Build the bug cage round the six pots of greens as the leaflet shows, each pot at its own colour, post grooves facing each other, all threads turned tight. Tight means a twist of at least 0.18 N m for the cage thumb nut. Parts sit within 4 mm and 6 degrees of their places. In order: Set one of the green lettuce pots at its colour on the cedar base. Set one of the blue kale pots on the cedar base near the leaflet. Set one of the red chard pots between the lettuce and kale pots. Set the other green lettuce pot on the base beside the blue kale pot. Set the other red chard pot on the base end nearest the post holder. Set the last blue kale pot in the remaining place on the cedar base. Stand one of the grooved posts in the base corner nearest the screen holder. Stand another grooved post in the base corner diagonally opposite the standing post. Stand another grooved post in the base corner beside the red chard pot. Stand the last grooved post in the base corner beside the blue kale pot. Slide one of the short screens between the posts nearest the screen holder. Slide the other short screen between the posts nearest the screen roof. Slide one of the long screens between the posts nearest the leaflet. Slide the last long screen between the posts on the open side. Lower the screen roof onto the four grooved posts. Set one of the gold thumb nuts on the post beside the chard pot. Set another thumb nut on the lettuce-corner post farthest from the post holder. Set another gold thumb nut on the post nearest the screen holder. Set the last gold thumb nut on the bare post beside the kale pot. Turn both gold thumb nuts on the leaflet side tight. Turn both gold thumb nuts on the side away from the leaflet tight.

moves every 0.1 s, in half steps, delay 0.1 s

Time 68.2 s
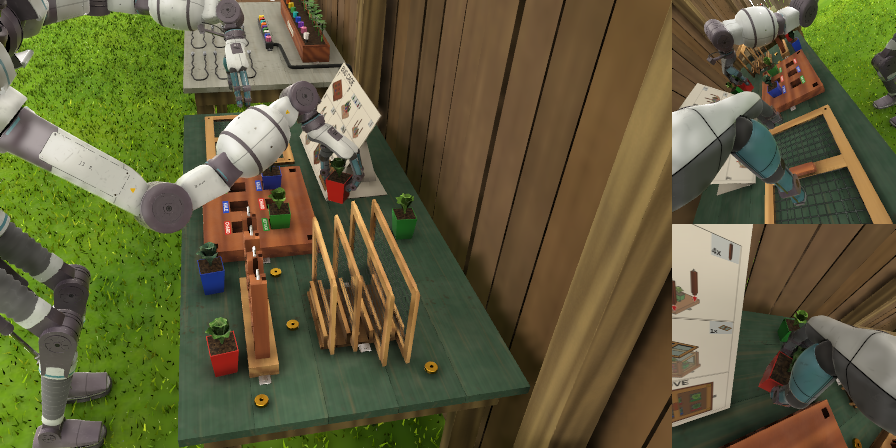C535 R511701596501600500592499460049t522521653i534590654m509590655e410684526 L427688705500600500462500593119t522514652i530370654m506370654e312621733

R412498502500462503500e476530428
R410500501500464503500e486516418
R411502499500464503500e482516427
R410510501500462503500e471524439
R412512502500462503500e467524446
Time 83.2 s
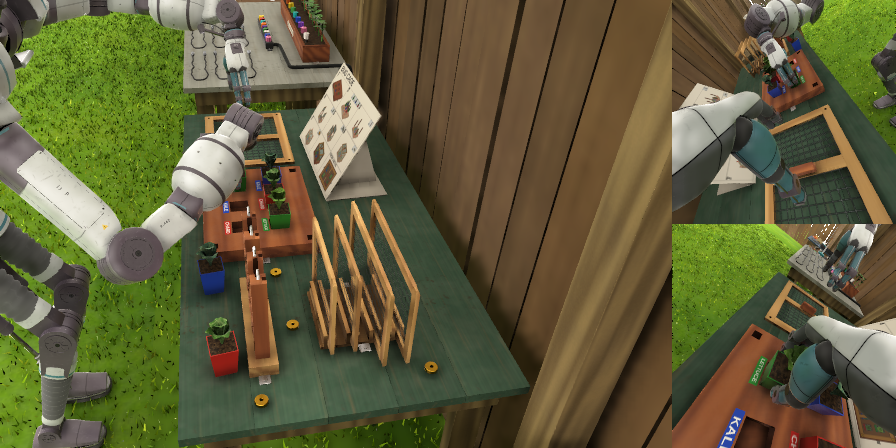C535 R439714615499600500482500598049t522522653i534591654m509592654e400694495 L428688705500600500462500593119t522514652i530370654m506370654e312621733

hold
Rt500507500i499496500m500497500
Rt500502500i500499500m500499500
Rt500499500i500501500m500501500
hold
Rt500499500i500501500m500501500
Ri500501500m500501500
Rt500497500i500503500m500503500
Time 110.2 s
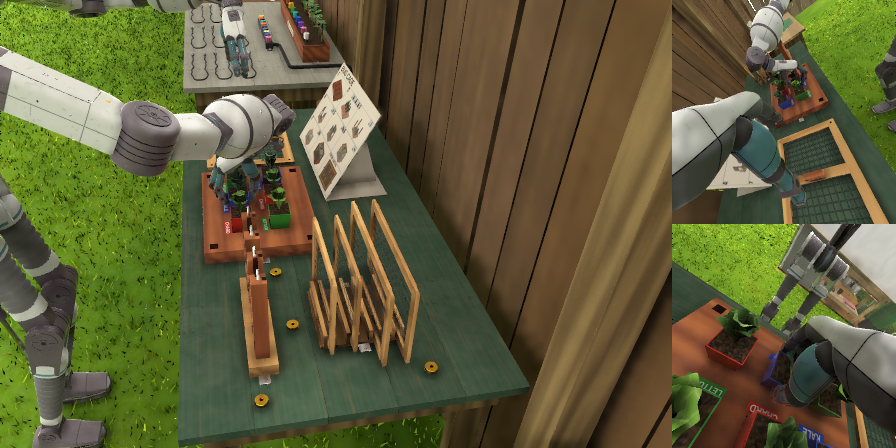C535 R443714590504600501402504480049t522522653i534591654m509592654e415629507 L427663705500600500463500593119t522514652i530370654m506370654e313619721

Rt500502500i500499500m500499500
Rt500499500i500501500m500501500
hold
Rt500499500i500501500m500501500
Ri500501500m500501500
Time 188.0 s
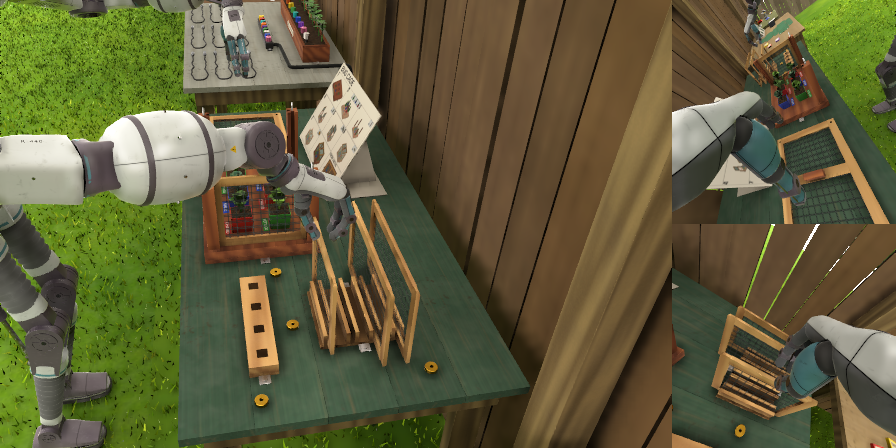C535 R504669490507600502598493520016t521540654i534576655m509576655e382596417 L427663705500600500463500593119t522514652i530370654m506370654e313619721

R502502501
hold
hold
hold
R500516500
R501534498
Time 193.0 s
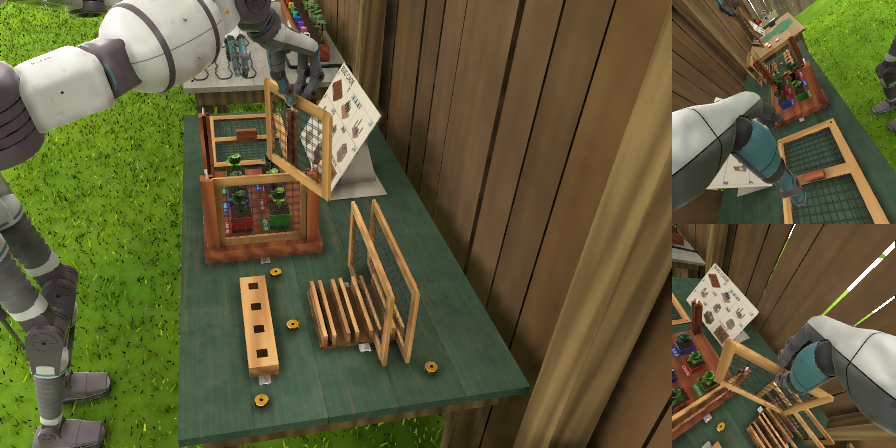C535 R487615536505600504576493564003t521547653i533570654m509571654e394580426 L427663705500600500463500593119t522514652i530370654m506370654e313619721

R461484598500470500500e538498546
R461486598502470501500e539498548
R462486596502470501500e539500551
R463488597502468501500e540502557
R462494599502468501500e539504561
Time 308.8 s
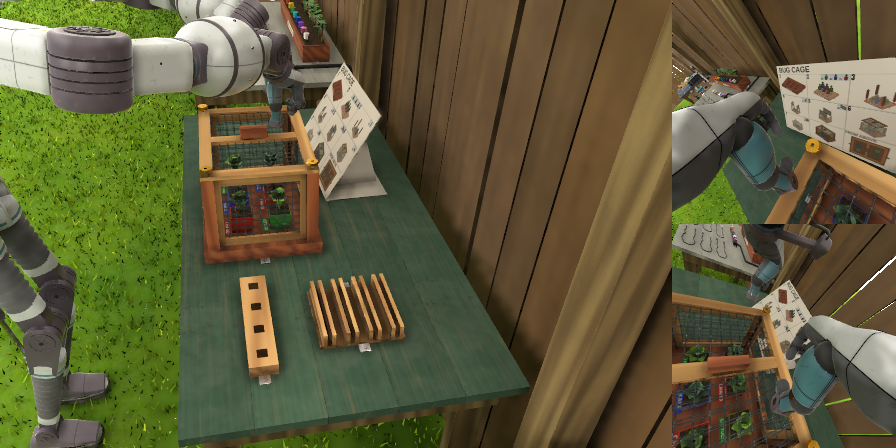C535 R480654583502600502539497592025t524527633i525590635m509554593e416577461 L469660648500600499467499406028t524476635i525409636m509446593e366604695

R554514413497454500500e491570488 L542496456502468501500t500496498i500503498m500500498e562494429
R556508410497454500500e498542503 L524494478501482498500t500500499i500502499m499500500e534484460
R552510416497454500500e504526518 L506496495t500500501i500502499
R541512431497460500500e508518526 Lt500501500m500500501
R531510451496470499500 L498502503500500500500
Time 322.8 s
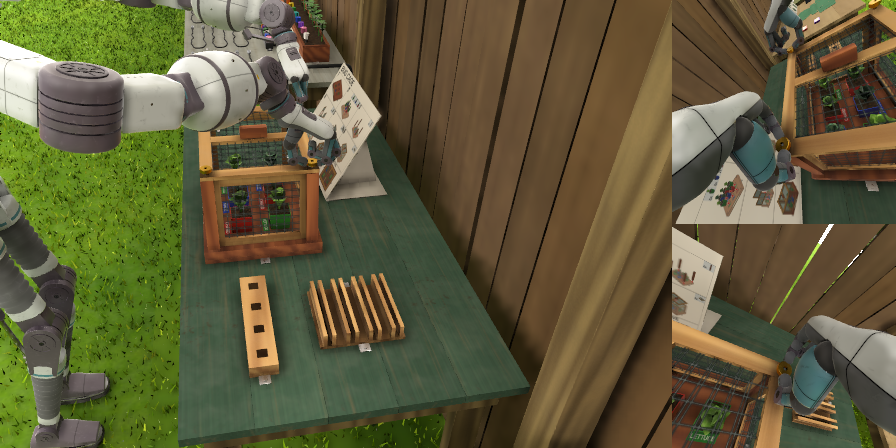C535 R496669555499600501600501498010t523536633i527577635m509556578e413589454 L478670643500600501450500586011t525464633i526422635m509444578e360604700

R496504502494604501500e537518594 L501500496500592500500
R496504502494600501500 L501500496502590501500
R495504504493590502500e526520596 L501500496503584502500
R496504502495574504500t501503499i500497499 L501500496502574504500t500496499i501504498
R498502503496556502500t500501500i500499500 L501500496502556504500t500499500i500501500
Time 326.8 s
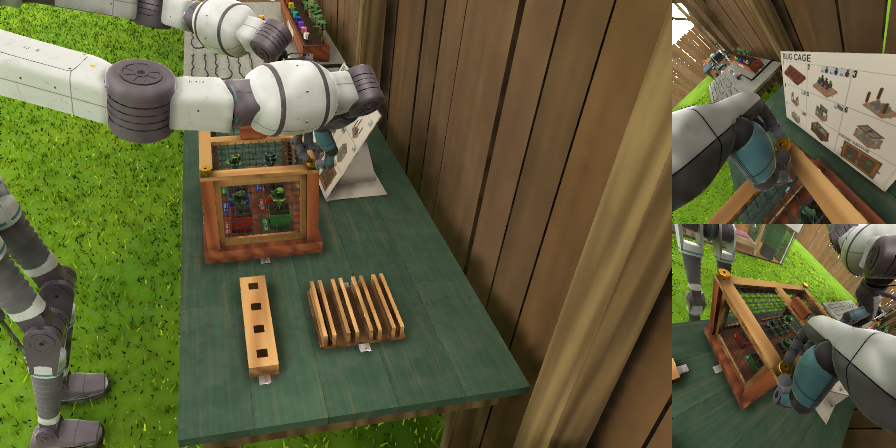C535 R496670557500600500429500570010t524536632i526578635m509554589e422602490 L476670643500600500485500401010t525465632i527422634m509446589e377613679

R501498498500524500500m500500496e494498461 L500498500500524500500m500500496
R501498498500544500500i501493498m500500496 L500500503500544500500t500494498m500500496
R500498497500564500500m500500496 L500500503500564500500m500500496e460480558
R501498496500578500500t502507497m500500496 L500500503498582499500
R501498496502588501500e462502390 L502500501498596499500m500500496e434476576
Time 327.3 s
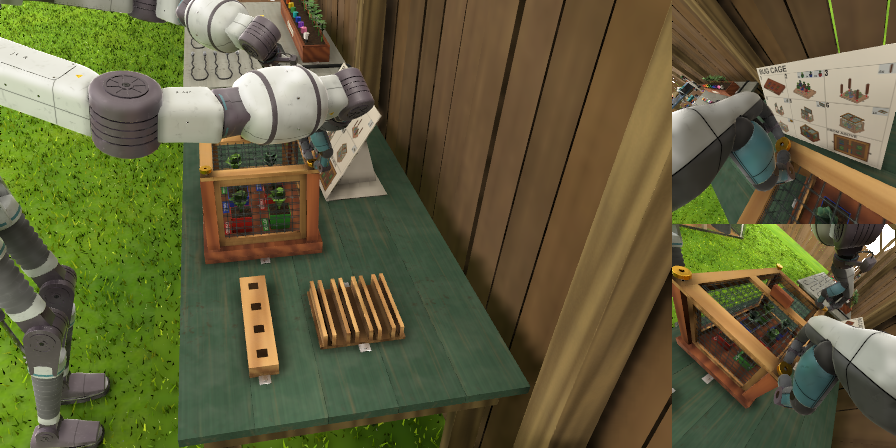C535 R497670557500600499461501592010t523536633i526577635m509554583e420603478 L476670643499600501449500414010t524464633i526423635m509446583e372611687

R498500496503588500500m500501497 L503500502498600499500
R498498496503580500500e467476414 L503498502497596498500
R498500499503574500500 L502500501497586498500m500498499
R500500497503566500500e482462450 L503498502497572498500e464482536
R498502499503560500500 L503500502496562499500
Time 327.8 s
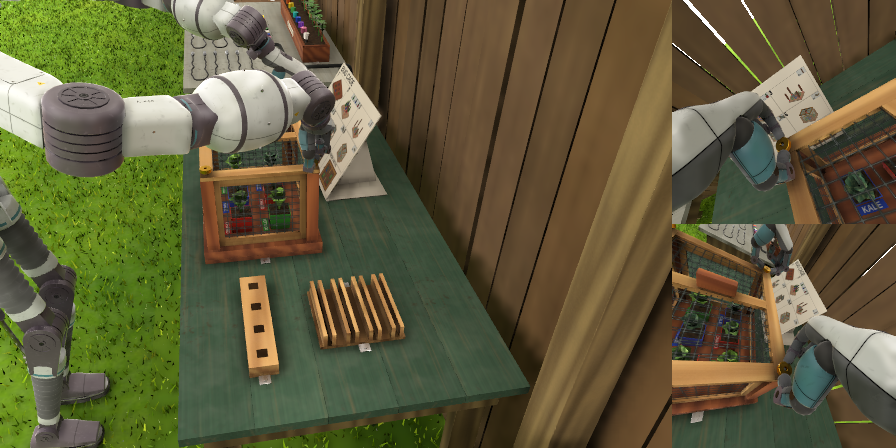C535 R497670556500600499534501594010t524536633i526577635m509555579e411599455 L477670643499600502402500482010t524464633i526423635m509445579e357605703

R498500499501558498500 L503500500497558500500
R497500498500558500500e496464485 L503500500497558500500e493482510
R497500498500556500500 L503500500497556500500e500476507
R498502499500556500500 L503498500498556499500
R498504499499556502500 L503500500498558499500
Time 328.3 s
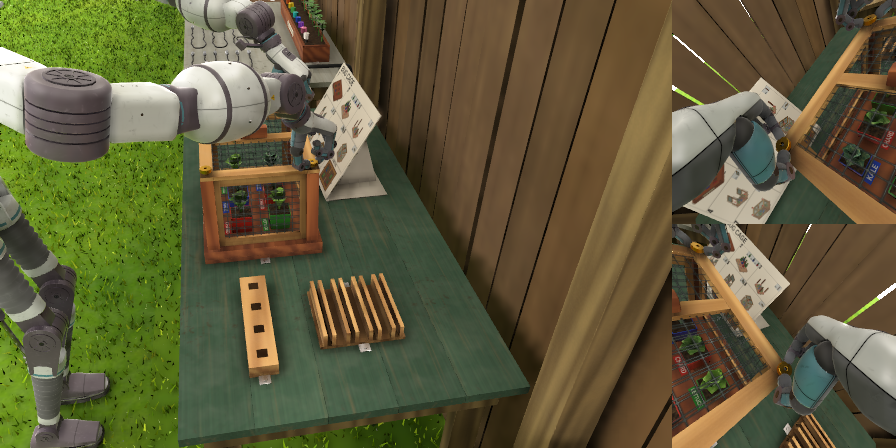C535 R497670555500600500578500563010t524536633i526577635m509555579e410590448 L478670643500600501407499536010t524464633i526423635m509444579e354600706

R498500499497560500500 L504498498497560500500
R498502499497564500500 L504500498499562502500
R498502499498568499500e515506531 L503500500500566500500
R496504499497580500500 L501500498500572500500
R496504499496594502500 L500500497500582500500
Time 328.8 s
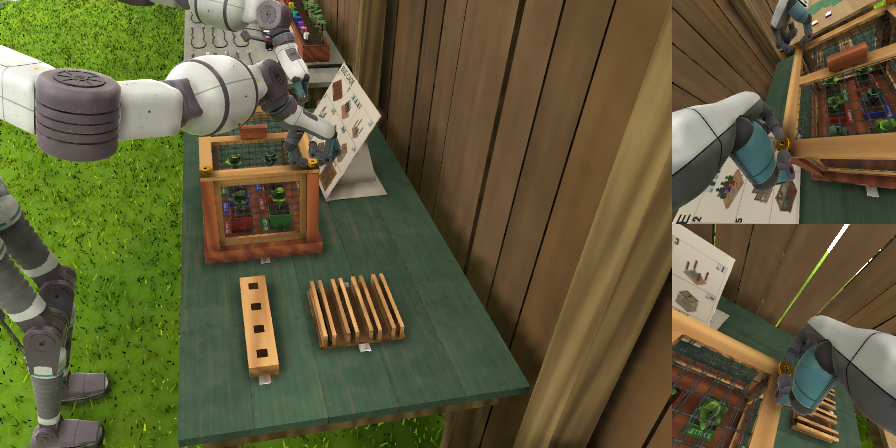C535 R496669555500600501600500508010t524536633i526577635m509555579e412591452 L478670643501600501443500582011t524464633i526423635m509444579e359604702

R495504504496602502500e537518589 L501502496500588503500
R496504502496604502500 L502502497500592503500
R496504502495598504500e531518600 L501500496502590501500
R493504502495586504500t501505499i501495498 L499500494503582502500i501506497
R495502504495566504500t500502499i500498499 L498500496503566502500t500498499i500502499
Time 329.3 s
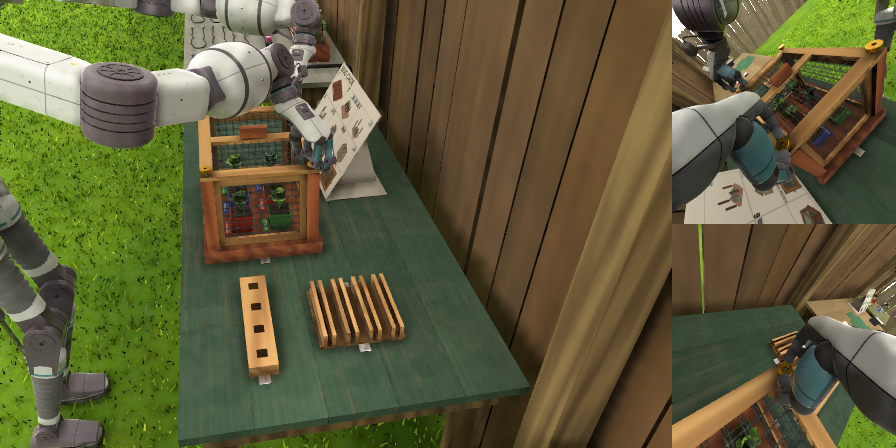C535 R496669555500600502567501426010t524536633i526577635m509555579e419596472 L478670642501600498520501598010t524464633i526423635m509444579e377606683

R496504502495546504500t500499500i500500501 L498500496503546502500t500501500i500500501
R497502500496514502500i500501500 L499498502506514502500i500499500
R497500500499482502500 L499496502506482502500t500501500
R498498499499454502500t501499500i500501500e493480455 L499496504503452502500t500501500i500499499e463506557
R500498497500432500500t500497500i499502500 L499498504500432500500t500503500i500498500
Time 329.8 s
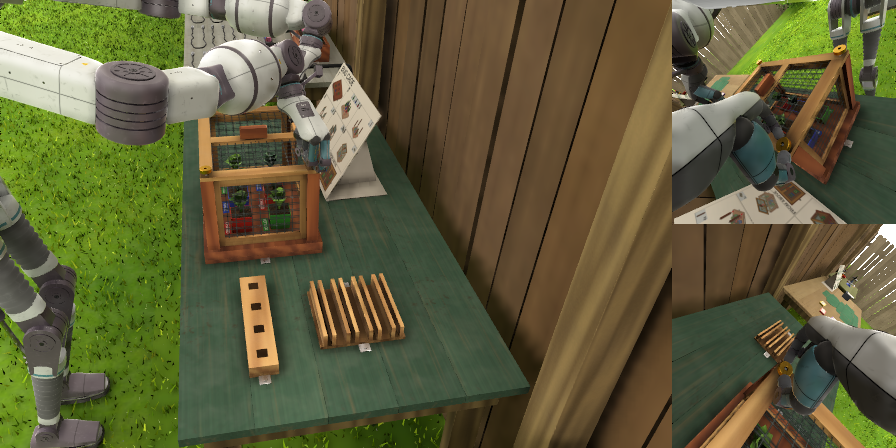C535 R495669555500600500555500416012t524535633i526579635m509555579e421599481 L478669641500600500535500594013t524466633i526421636m509444579e384604673

R501500498502414501500t500494501i499506499m500499503e477476416 L500500507500418500500t500506501i500495500
R501500498503402500500t500495500i499506499m500500507 L499498504500410500500t500504500m500501502
R502496497503398500500t500499500i500504500m500500507e465478405 L499496504500410497500t500501500i499497500m500501506e419500587
R502502497503398500500t500502500m500500508 L498500503498414496500t500498500m500500507
R503498500506408499500i500499500m500500507e469486430 L498500503497420498500t500498500m500500508
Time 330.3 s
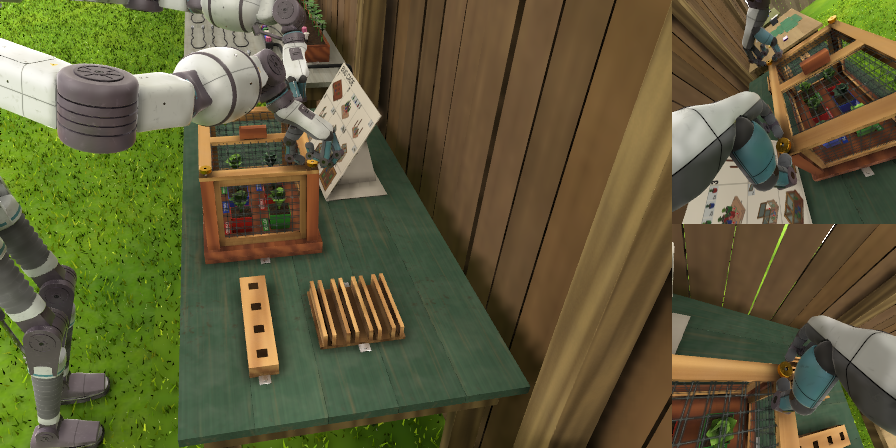C535 R496669555499600498599500486020t524530633i525585635m509555586e415593461 L478669643499600502459498591019t524470633i526416635m509445583e367606694

R503498500506420499500i500499500 L499500502497426498500m500500507
R504498501504428501500 L499500502500432497500m500501506
R503502502504434501500m500500501e490484480 L499500502500434497500
R503500502503440500500e497476490 L499500502500436497500e480494517
R504496501503442500500 L497500500498440499500
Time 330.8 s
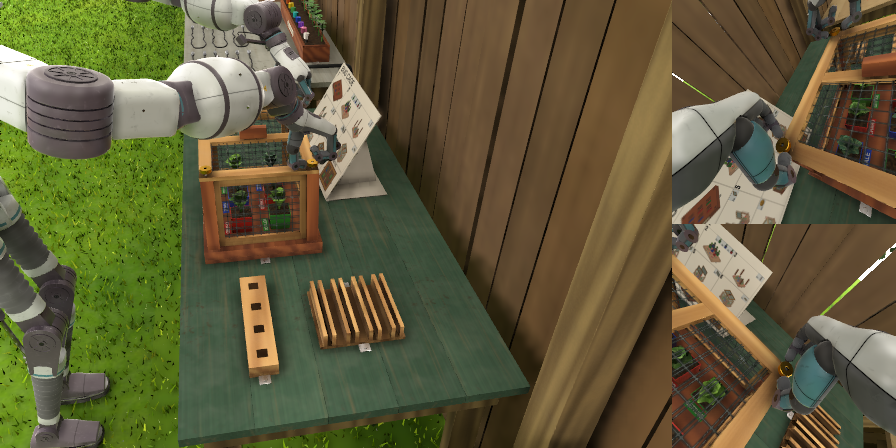C535 R496669555500600499584501554018t524532634i526585635m509555592e410589449 L478669643499600500412499547017t524468633i525416635m509446592e355602705

R502500501503444500500 L496504502500444500500
R506498502504444501500 L499500502501446498500
R504498501502444501500 L500498500501444498500
R502500504502444501500e505548521 L498502499503444500500
R501500506502440501500e505572531 L500500497503438500500
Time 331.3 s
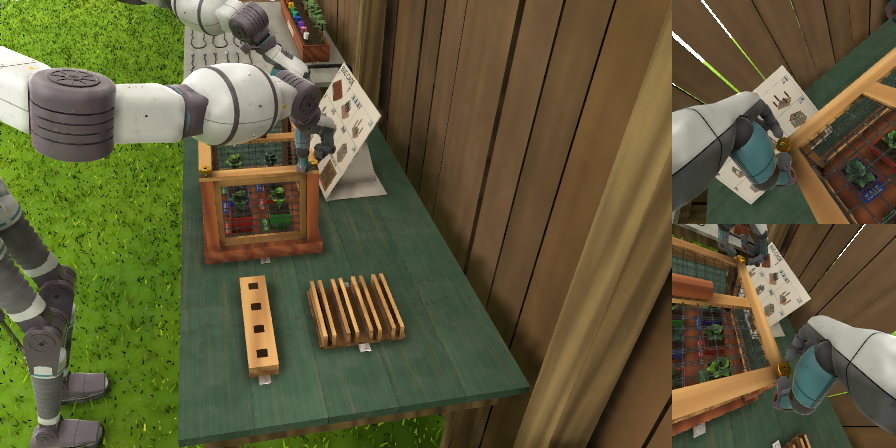C535 R497669556501600499546501589018t524532633i526585635m509555592e411591450 L477669643500600499400500495017t524468633i525416635m509446592e354604706

R502502501502432501500e509572549 L498500499502424501500e536510467
R502502501500424500500 L497500498502412501500
R502498504500416500500 L498498499502402501500e561516438
R498502506500412500500 L497504498503400502500
R498504506500414500500 L498504496503408502500
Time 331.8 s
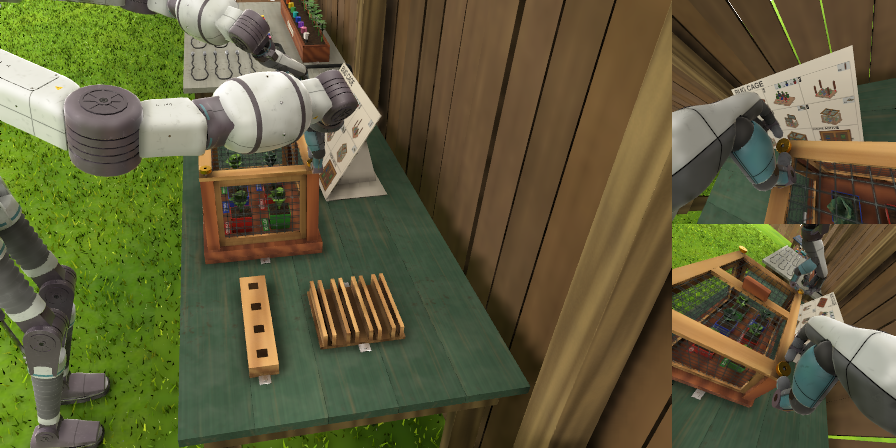C535 R497669556501600501478500597018t524532633i526585635m509555592e415604465 L476669643500600498433499426017t524468633i525416635m509446592e364608696

R499502504497424500500t500502500i500498500 L498502496503420502500t500498500i500502500e558518428
R499500504497440500500t500505500i500495500 L498502496503438502500t500495500i501505500
R498500503497458500500 L498502496503458502500i501505500
R497504500497480500500i500495500 L497504498503480502500i501505500
Ri500498500 Lt500503500i500505500
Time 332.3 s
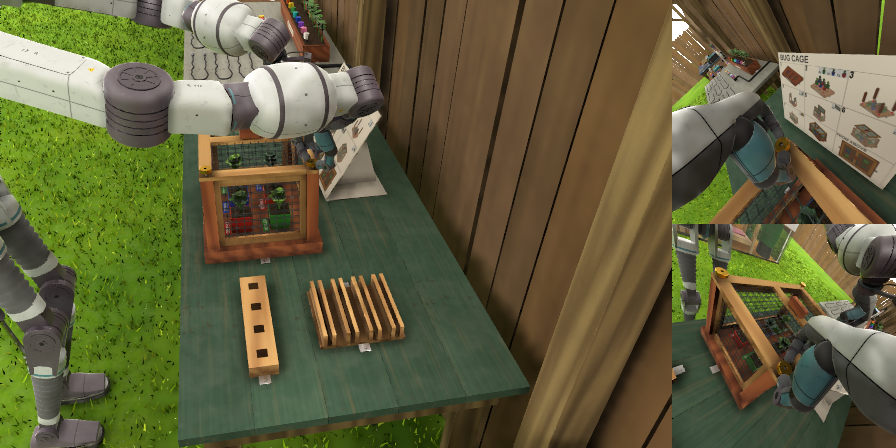C535 R496670557500600502429499571012t524535634i526580635m509555592e422603489 L476670642500600499485499401011t524465633i526420635m509446592e376613680

R501500498497500500500t500498499i500499499 Lt500501499i500502499
R500500500t501501498i501497498m500500497 Lt500497498i500503498m500500497
Rt501504498i501495498m500499496 L500500500t501493497i501504497m500501496
Lt501494498
Rt500506499i500495499m500500496 Lt501493498i501506498m500500496
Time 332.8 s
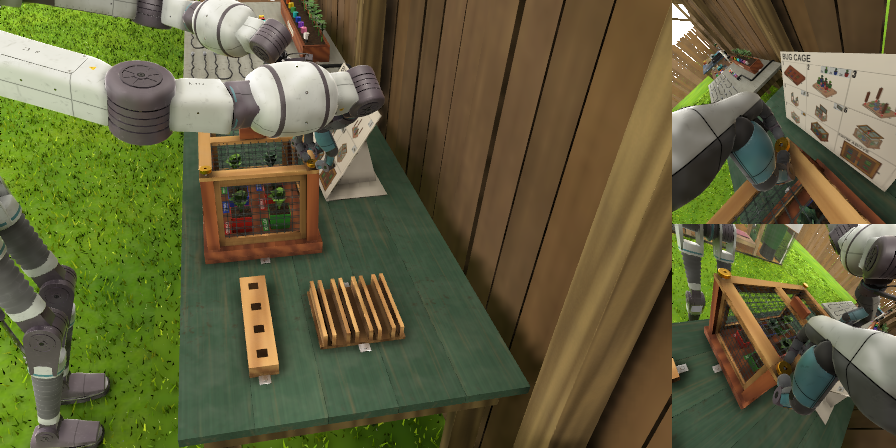C535 R496670557500600501429500570010t524536633i526578634m509554589e422603490 L476670643500600500485500401010t524464632i526422635m509446589e377613679

Rt500506498i501494498m500500496 Lm500500496
Rm500500496 Li501507498m500500496
R498500499t501506498i501493498m500500496 Lm500500496
Rt501506498m500500496
Rm500500496 Lm500500496
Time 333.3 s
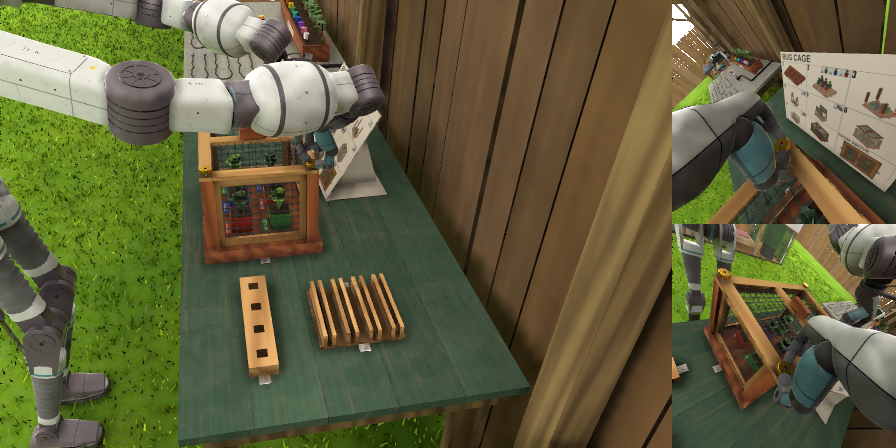C535 R496670557500600501429500570009t524536633i526577635m509554583e422603490 L476670643500600500485500401009t524464633i526423635m509446583e377613679

Rm500501497
hold
R501500498500510500500 L500500500500508500500m500498498
R501500498500524500500e494498461 L500500500500524500500
R500500497500544500500 L500498503500544500500
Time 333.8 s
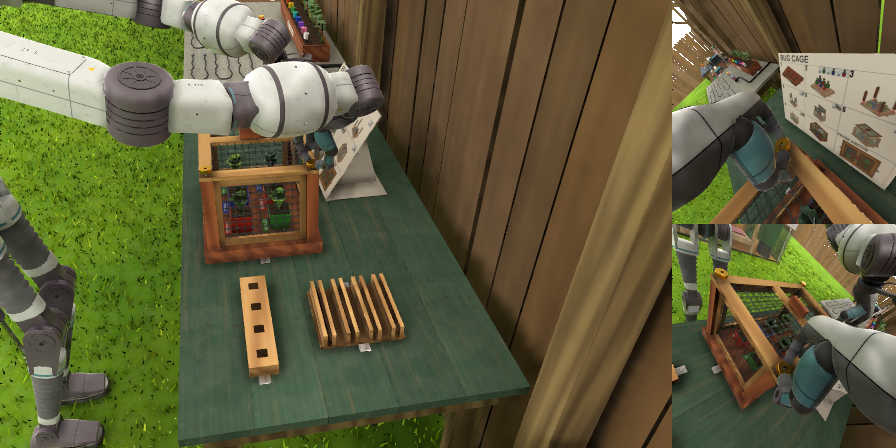C535 R497670557500600500433500574010t524536633i526577635m509555580e422603489 L476670642500600500480500402010t524464633i526423635m509445579e377613680

R501500496500564500500 L500498503500564500500e460478558
R501498496500580500500 L500498503498582499500
R501498496500588500500 L503498502498596499500e436476577
R498500496502586501500 L502500504498600499500
R498500496503580500500e465486415 L500498503497596500500
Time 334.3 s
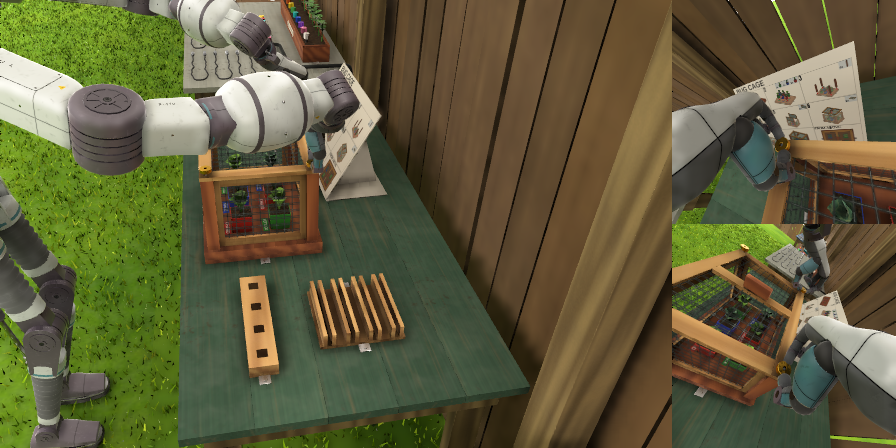C535 R497670556500600498493502600010t524536633i526577635m509555580e416604466 L477670643499600502421500439010t525464633i526423635m509444579e366608695

R500500497503574500500 L503498502496586499500
R500500497503568500500 L504498501497574498500e462482534
R498502499501564498500 L503500500497564498500
R498500499501560498500 L503498500496560499500
R497500498501560498500e490494480 L504500501497560500500e495478511
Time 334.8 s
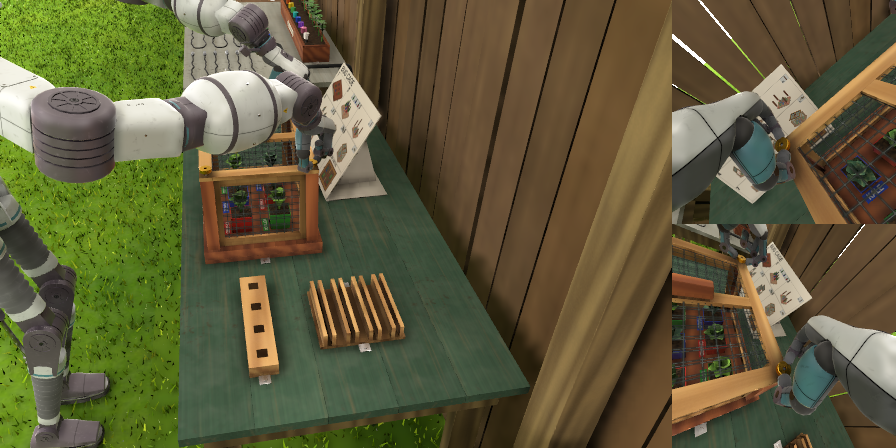C535 R497670555500600499555501584010t524536633i526577635m509555580e409599450 L477670643500600502400500506010t525464633i526423635m509444579e355603705

R497502498500560500500 L504498501497560500500
R498502499500560500500 L503498500497560500500
R498502499498558499500 L504498498497560500500
R497502500498560499500 L504498498498562499500e519508484
R497502500497564500500 L504498498498564499500
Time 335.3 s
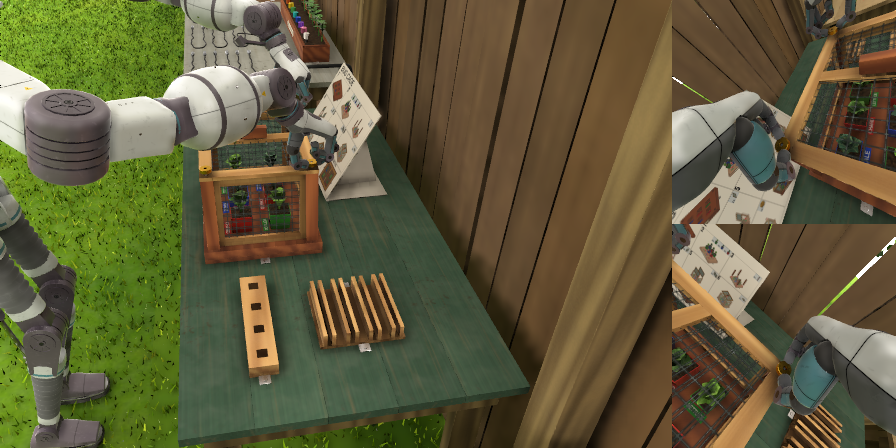C535 R496669555500600500591500542010t524536633i526577635m509555580e408599448 L478670643500600501419499559010t525464633i526423635m509444579e355601705

R497502500497572500500 L503498500499566502500
R497504500497586500500e524514555 L502500497499574502500
R497504500497598500500 L502500497499584502500
R496502502494602501500 L501500496500590503500
R495504504493602502500e537522602 L502500494502592501500
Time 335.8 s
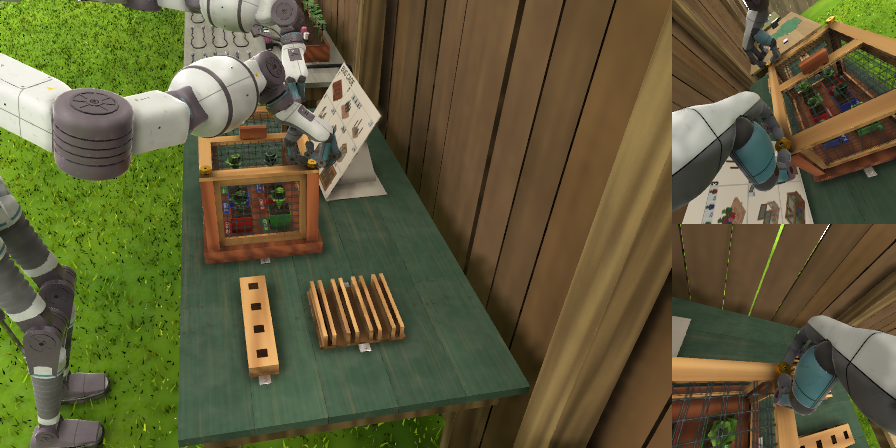C535 R496669555500600502594501466010t524536633i526577635m509555580e413603459 L478670642501600500476501597010t525464633i526423635m509444579e366606695

R496504505496594502500 L501498496502586501500
R498504503496582502500t501505498i501496498m500501499 L499500494503578502500t500496499i501505498
R496502502494562501500t500501500i500499500m500500499e514512572 L498498496503560502500t500499500i500502500
R496502502496538502500t500499500i500501500m500499500 L500498497503538502500t500501500i500499500
R500500500496504502500m500499501 L500496500503504502500
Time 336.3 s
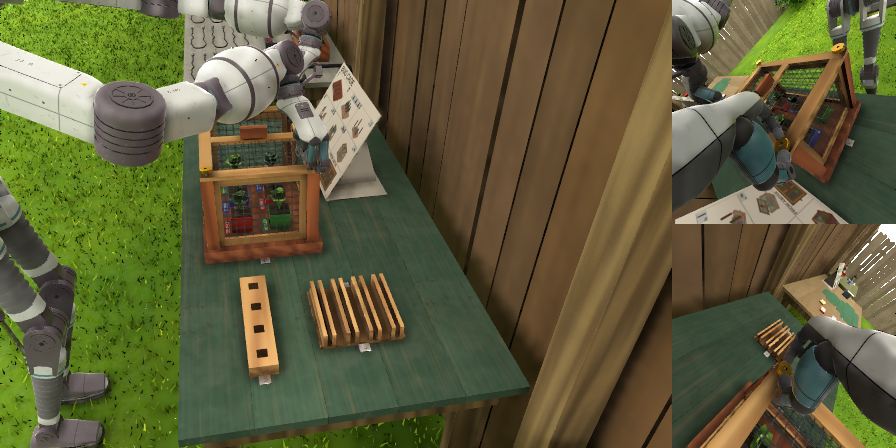C535 R495669555500600501548501412010t524536633i526577635m509555579e419609481 L478670641502600498543501590011t525464633i526422636m509444579e384604674

R500500500497472500500t500499500i500501500 L498498499503472502500t500501499i500499499
R501496498500446500500t501499500 L499496504503446502500t500501500e457510565
R501496498500426500500t500496501i499503500e486476425 L499496504502428501500t500504500i500497500
R502498497501410498500t500494501i499507499m500500504 L499498504500414500500t499505500i499494500m500501505
R504496498504400498500t500495500i499506500m500500507e468474402 L499496504497408498500m500502508e415508592
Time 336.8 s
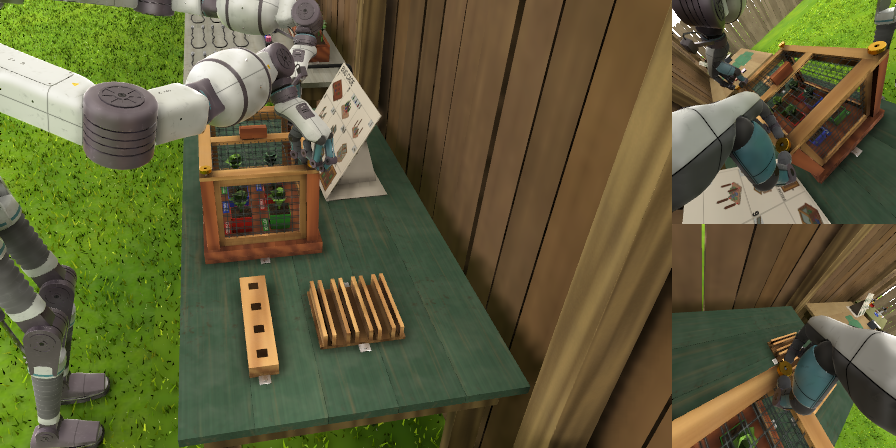C535 R495669555499600499580500439015t524532634i526580635m509555580e418606473 L478670642499600502504498600016t525468633i526419636m509444579e378605682

R501498498504398501500t500500499m500499509 L498500503497410498500t499500500m500502509
R501498498503402500500t500503499i500500501m500500507e466480418 L498500503497414498500i500500499m500500508
R503500500504412498500m500500506 L499500502497422498500i500501500m500499506
R504500501506422499500 L499500502497428498500t500499500
R504498501506430499500e485486467 L499498502500432497500
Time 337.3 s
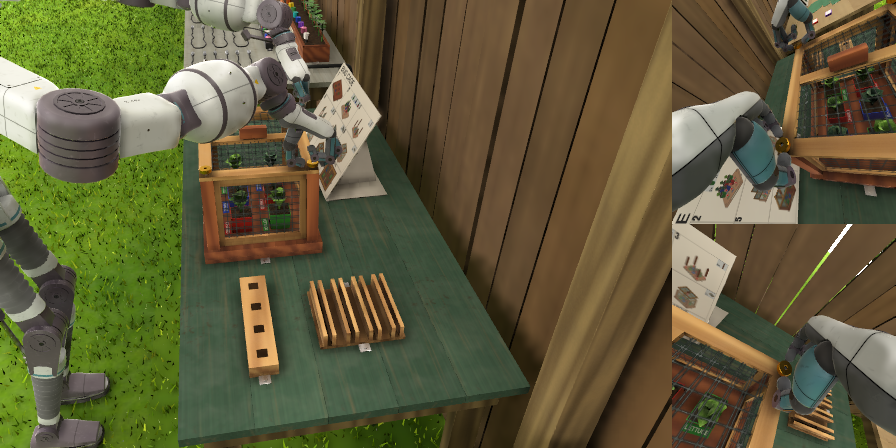C535 R496669555500600498597500523018t524532633i525585636m509554591e410600452 L478670643499600501432499573018t524469633i525415635m509446591e360604701

R504498501504436501500 L497500500500436497500m500500501
R503496502504440501500e499478492 L497498500498438499500
R503498502504440501500 L496500502498438499500e490504507
R503498502503440500500 L499498502501440498500
R503500502503440500500 L498504499501442498500
